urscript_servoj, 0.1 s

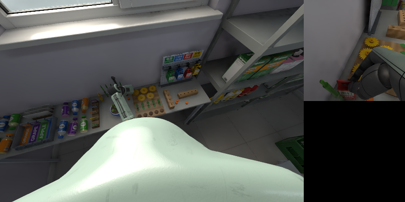R joints -22 17 91 -29 -84 112, 689 145 915, 49 32 -81, 20 -95 -25, 0, tips 19 49 148, 22 66 150, 8 52 84, -14 48 75. Torso joints 716. Base. Camera 96 -9 1679, 50 -7 -87, -14 -99 0
servoj([-0.3890, 0.2958, 1.5880, -0.5066, -1.4740, 1.9560])
rq_move(255)
set_thumb([0.019, 0.049, 0.148])
set_index([0.022, 0.066, 0.150])
set_middle([0.008, 0.052, 0.084])
set_ring([-0.014, 0.048, 0.075])
set_torso([0.716])
set_base([0.000, 0.000, 0.0000])

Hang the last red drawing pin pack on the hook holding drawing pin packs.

servoj([-0.3889, 0.2996, 1.6057, -0.5054, -1.4923, 1.9455])
set_thumb([0.022, 0.065, 0.142])
set_index([0.025, 0.050, 0.144])
set_middle([0.008, 0.052, 0.080])
set_ring([-0.014, 0.049, 0.072])
